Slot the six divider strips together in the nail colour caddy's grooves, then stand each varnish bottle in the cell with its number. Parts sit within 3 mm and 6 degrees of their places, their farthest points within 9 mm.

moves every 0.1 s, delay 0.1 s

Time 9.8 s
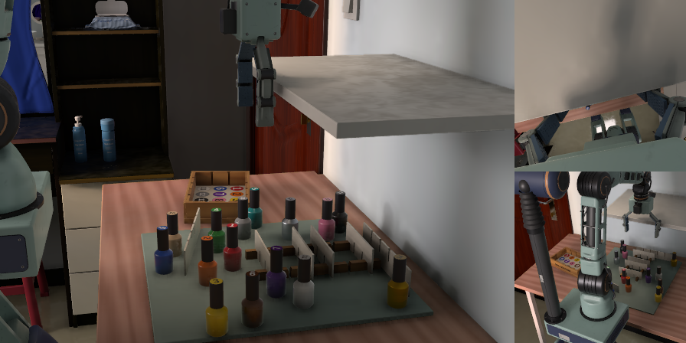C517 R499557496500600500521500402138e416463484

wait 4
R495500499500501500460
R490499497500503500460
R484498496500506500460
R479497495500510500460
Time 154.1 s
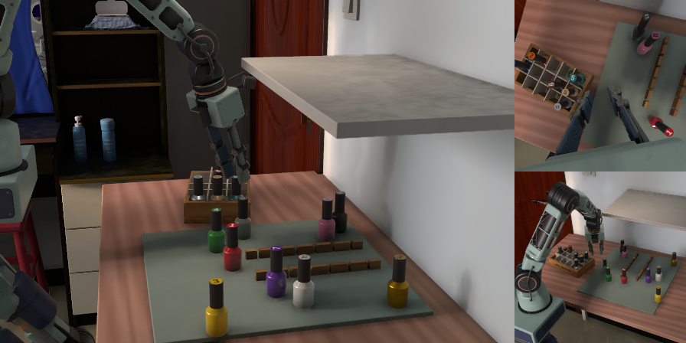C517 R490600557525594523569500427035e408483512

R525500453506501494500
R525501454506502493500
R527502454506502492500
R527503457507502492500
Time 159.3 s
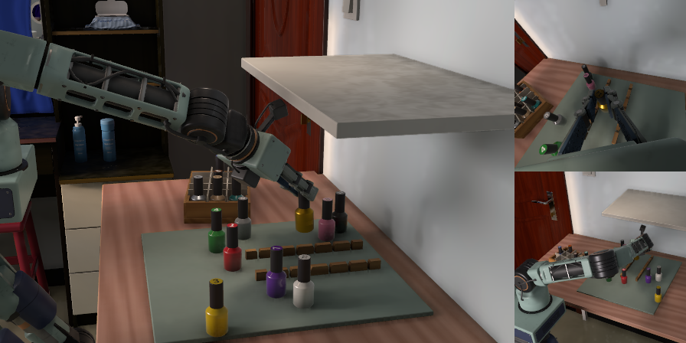C517 R514594527551561560577499436020e398525466

R468487540500488501500
R468488540500488500500
R469488540501488500500
R470490542501488500500
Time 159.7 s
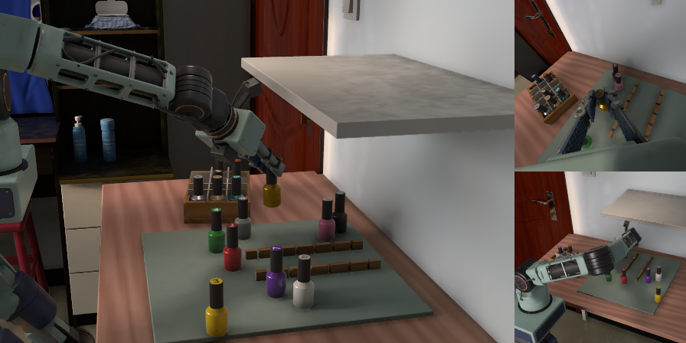C517 R500589545540561568587500450020e394521467

R470492543501488500500
R471493543501488500500
R471495544502488500500
R473497543502488500500
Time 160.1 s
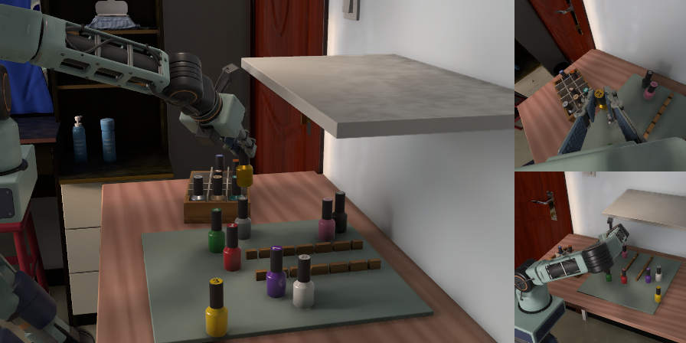C517 R489587561529560574593500464020e396519468

R473498543502488500500
R472499544502487500500
R473500542501487500500
R473501541500486500500
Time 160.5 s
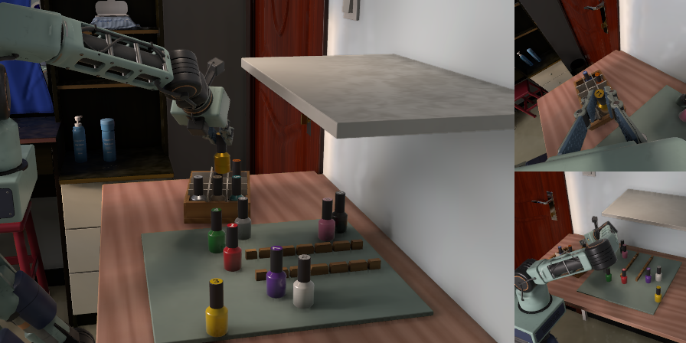C517 R477586580514559580598501482020e403520470

R475503535498487500500
R478507526497488500500
R484515516496490500500
R490522508497493500500
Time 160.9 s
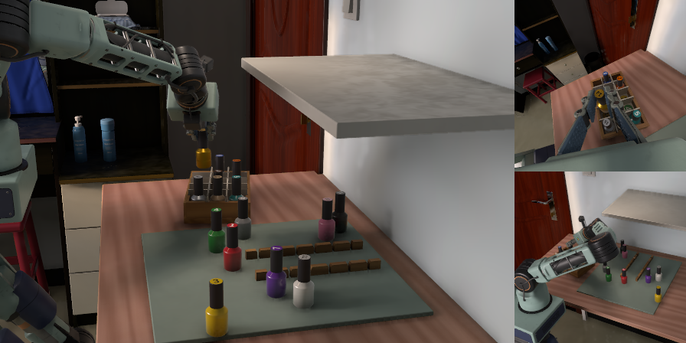C517 R468590592500562578600500500020e412519475

R496522502498497500500
R498517500
R499509500
hold
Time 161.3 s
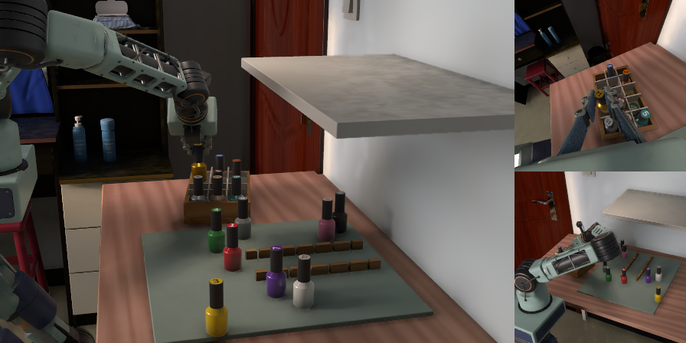C517 R466598593498564577600500503020e415522476

hold
hold
hold
R501504499
R501509499
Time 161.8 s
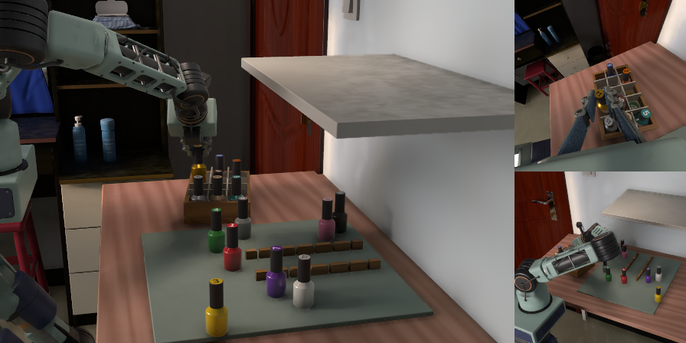C517 R466598593498564577600500503020e415522476

R500515500
R500520500
R500522500
R500521500
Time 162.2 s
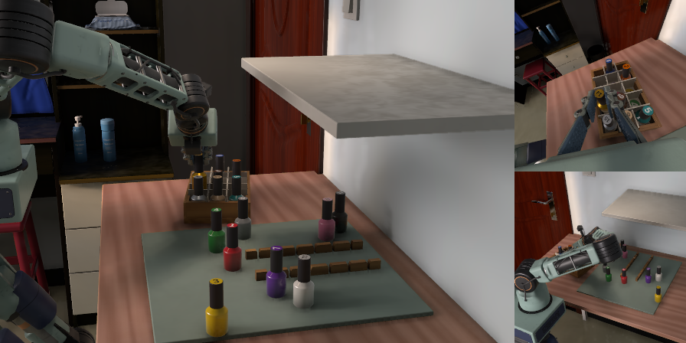C517 R466605592497563577600500503020e418527476

R500516500
R500512499
R500508499
R499505500500500500510
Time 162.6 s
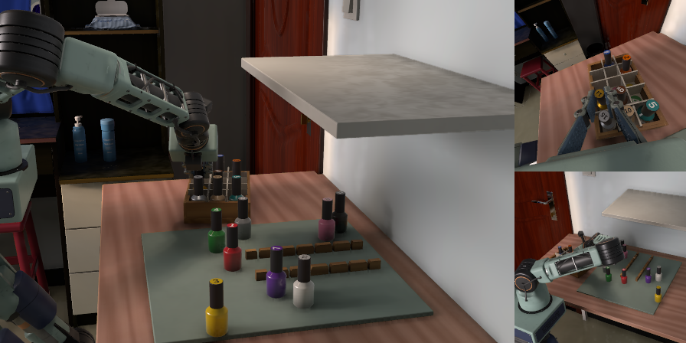C517 R466612592498563577600500503020e420530476

R500502500500500500507
R500501500
hold
hold
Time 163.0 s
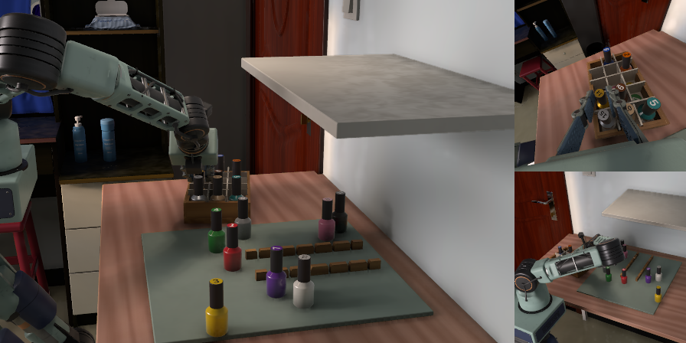C517 R466612592498563577600500503027e420530476

hold
R500493500
R500486500
R500482499
R500482497499501500508
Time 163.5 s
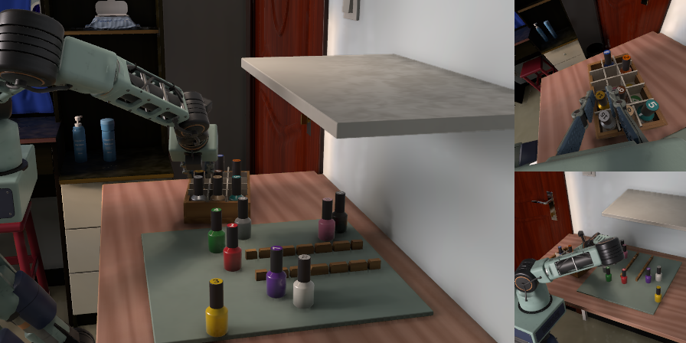C517 R467607592498564577600500503027e418527476

R502485488497504500500
R504490477496507501500
R506493466494510501500
R506496459492512501500
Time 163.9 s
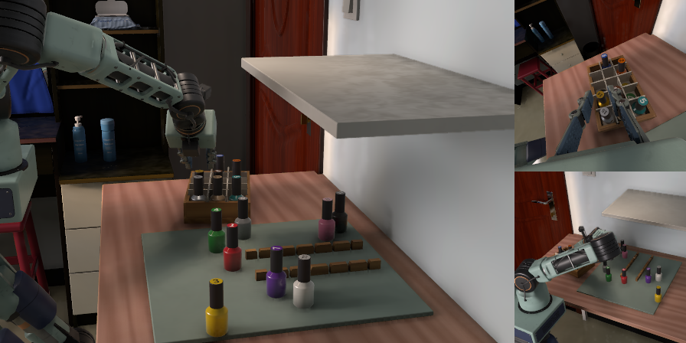C517 R468603585503567574600501495035e409517475

R507497456491513501500
R508498454491514502500
R508499454491514502500
R508500454491513503500
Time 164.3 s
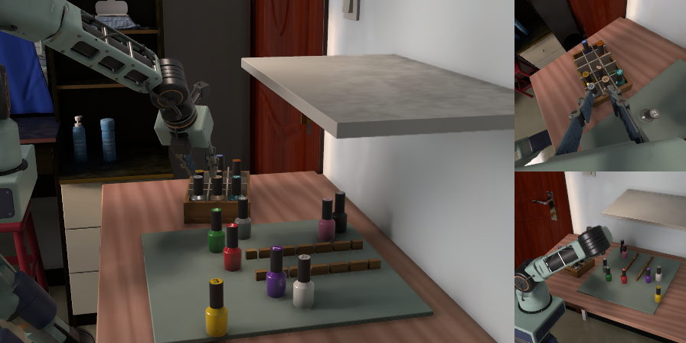C517 R471601563517578561596501472035e396504478

R508501453491513503500
R508501453491513504500
R507501452491513504500
R507501454491513504500e492483514
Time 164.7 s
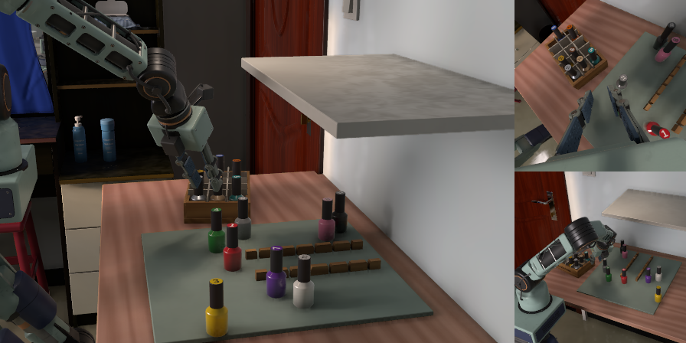C517 R474602545523585548590501456035e389495483

R507501453491514505500e495485514
R507501454492513505500e499487515
R507501452492513506500
R507500454493513506500
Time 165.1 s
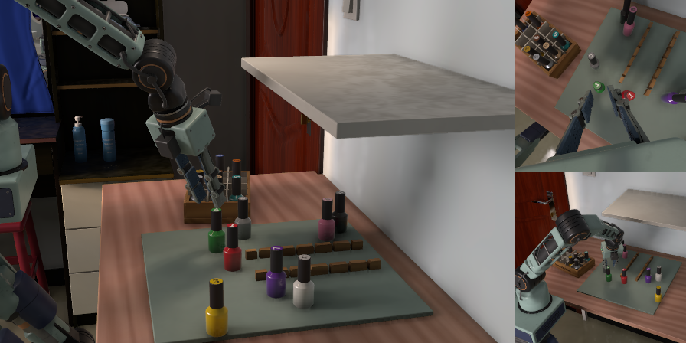C517 R477602524525591532579501438035e388489489

R507500455493513506500
R506500453493514507500
R506500453493513507500
R507499452493513507500
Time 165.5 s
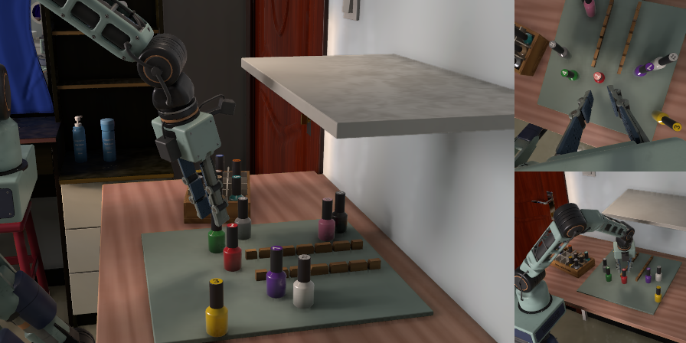C517 R480602504520596518564501424035e392488493

R506499454494513507500e514505500
R506500454494514508500e516508497
R505501454495514508500
R505501454495513508500
